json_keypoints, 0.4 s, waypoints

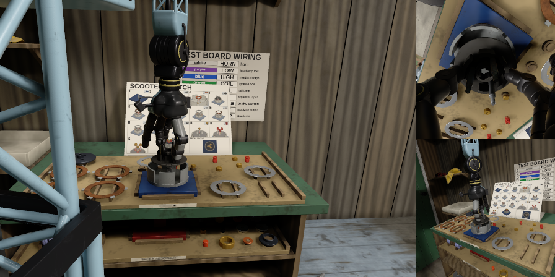R 535 -66 121, 1 0 -100, 71 70 0, 60, tips 0 -44 176, 30 100 175, 0 39 178, -30 100 175. Camera -281 -303 405, 95 15 -28, 16 -99 4
{"arm": {"points": [534.3, -65.9, 240.9, 506.7, -93.8, 120.7, 563.7, -38.1, 121.0], "thumb": [0.0, -43.5, 175.7], "index": [30.3, 99.6, 174.8], "middle": [0.0, 39.5, 177.8], "ring": [-30.3, 99.5, 174.9]}}

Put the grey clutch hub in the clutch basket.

{"arm": {"points": [527.5, -64.8, 239.9, 503.5, -86.8, 119.9, 552.0, -42.7, 120.0], "thumb": [0.0, -32.1, 174.0], "index": [30.3, 99.4, 174.9], "middle": [0.0, 22.5, 174.3], "ring": [-30.3, 99.3, 175.0]}}
